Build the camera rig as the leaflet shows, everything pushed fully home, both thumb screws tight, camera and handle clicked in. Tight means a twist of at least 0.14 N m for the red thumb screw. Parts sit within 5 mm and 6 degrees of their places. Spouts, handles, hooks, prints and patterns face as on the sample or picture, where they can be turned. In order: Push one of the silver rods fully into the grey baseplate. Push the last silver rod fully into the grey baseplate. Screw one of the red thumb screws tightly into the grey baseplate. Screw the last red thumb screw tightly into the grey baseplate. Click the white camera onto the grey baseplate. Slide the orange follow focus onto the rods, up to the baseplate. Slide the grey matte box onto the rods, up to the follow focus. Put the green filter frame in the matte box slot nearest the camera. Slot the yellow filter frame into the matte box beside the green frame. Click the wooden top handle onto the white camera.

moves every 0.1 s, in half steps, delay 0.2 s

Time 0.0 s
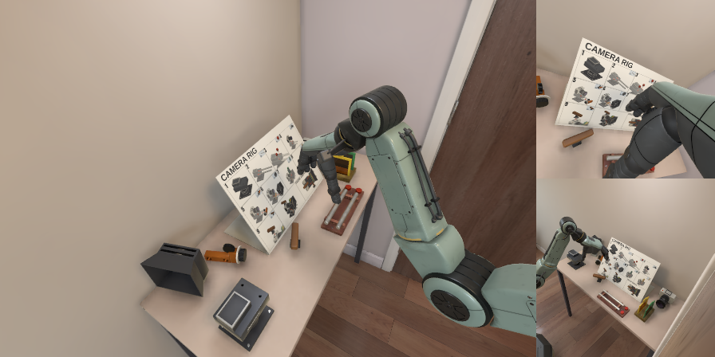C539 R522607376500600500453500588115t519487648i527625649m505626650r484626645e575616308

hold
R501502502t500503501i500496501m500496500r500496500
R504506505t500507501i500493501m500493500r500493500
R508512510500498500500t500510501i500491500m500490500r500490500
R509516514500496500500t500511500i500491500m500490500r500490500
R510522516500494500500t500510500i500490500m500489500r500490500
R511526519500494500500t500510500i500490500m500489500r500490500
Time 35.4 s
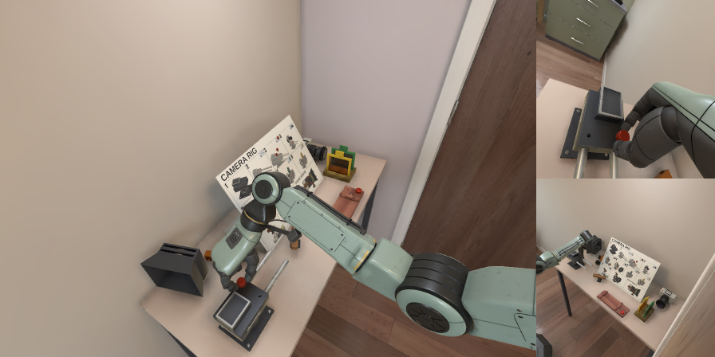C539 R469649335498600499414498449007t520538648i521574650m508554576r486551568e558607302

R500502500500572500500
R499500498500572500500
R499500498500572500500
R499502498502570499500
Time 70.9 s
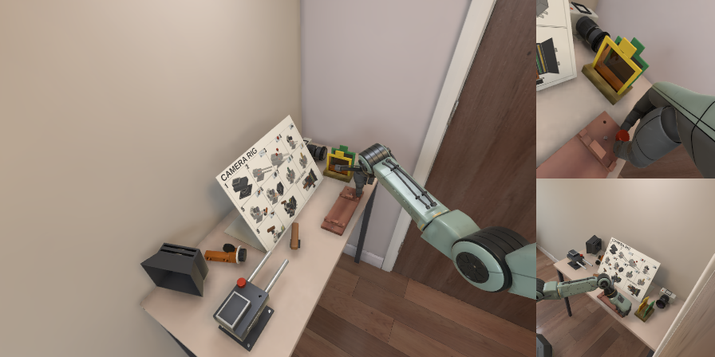C539 R571668432500600500532500595007t520537648i521575649m508552585r487549575e595614321

R499496498m500500496r500501497
R500478500
R497460499t501510498m500501497r500501497
R493450492500498500500
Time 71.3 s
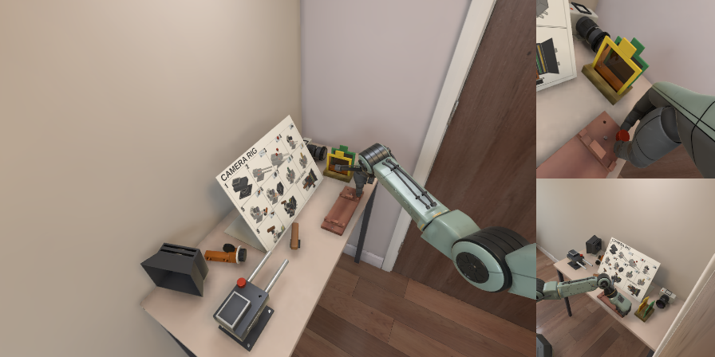C539 R571668432500600500532500595007t519538648i521575650m508552579r487550571e595614321

R485452482499492498500
R473456465499478498500m500501499r500501499
R459462451498462501500
R446468436498454501500
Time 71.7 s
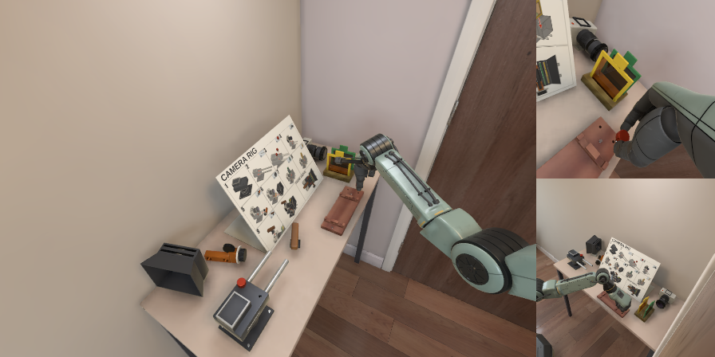C539 R569658430500600500529500596007t519538648i521575650m508553577r487551568e594615320

R436470427500450500500
R432474422498450501500
R432478420498452501500
R432480420498454501500
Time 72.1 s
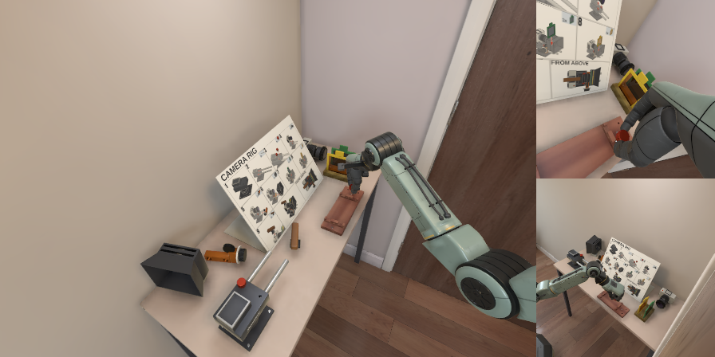C539 R558650416500600501497499600008t519538648i521575650m508554576r487552568e595622311

R431484418498454501500
R430484421498454501500
R430486421496454501500
R430488421496456501500t502511497
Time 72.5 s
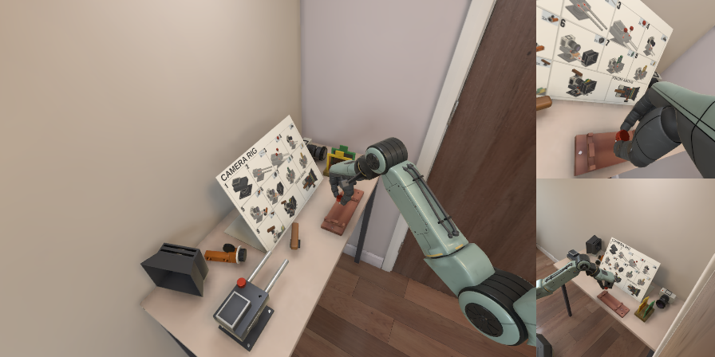C539 R543645398500600501462499592008t519538648i521575650m508554576r487552568e593627303

R430488421498456501500
R429488419498456501500
R429488419498456501500
R428490421498456501500
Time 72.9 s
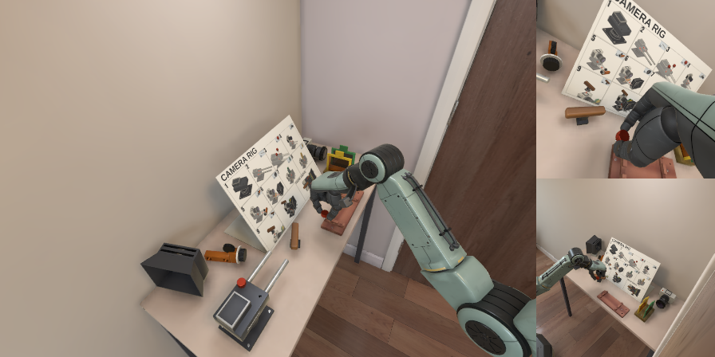C539 R529643383500600500436500577008t519538648i521575650m508554576r487552568e590629299

R428490421498456501500
R428492421498456501500
R427492420496456501500
R427492420496456501500
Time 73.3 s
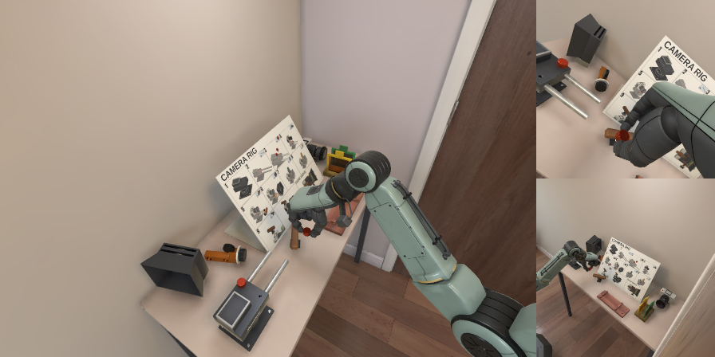C539 R512640363500600501412500547008t520538648i521575650m508554576r487552568e585629295

R430494421498454501500
R430498421498452501500
R430500423498452501500
R439504435499456503500
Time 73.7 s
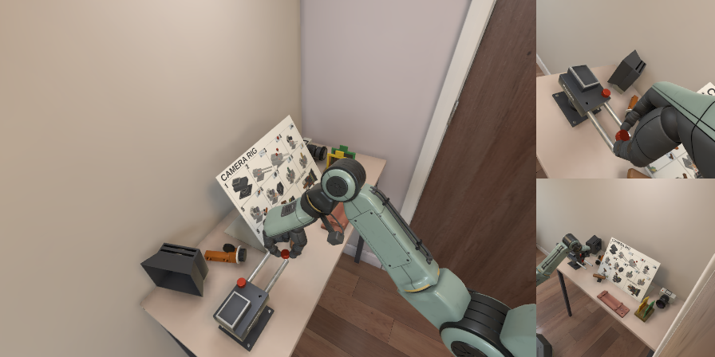C539 R496638345501600500401501515008t520538648i521575650m508554576r487552568e578627294

R452508449499462503500
R469512466498474501500
R483516481498488501500
R491524493
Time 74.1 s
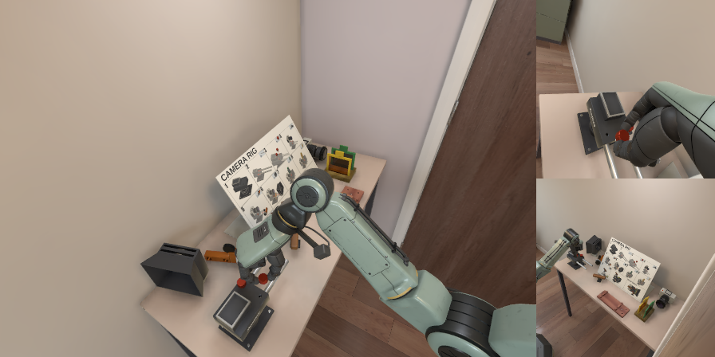C539 R483639330500600500402500481008t520538648i521575650m508554576r487552568e570623293

R497526499
R500518500
hold
R500500500500498500500
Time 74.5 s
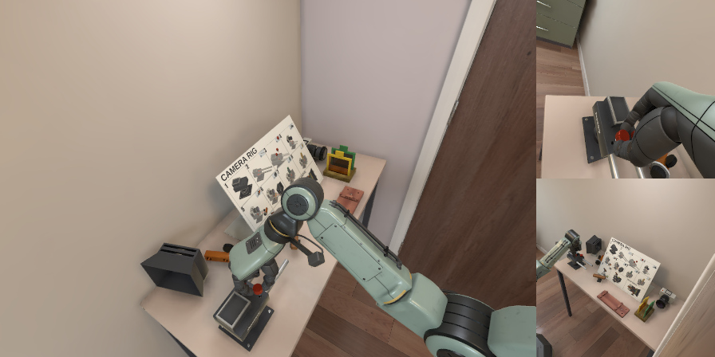C539 R480644327500600499403500476008t520538648i521575650m508554576r487552568e569623292

hold
hold
R503506501498502501500
R503510503496502501500
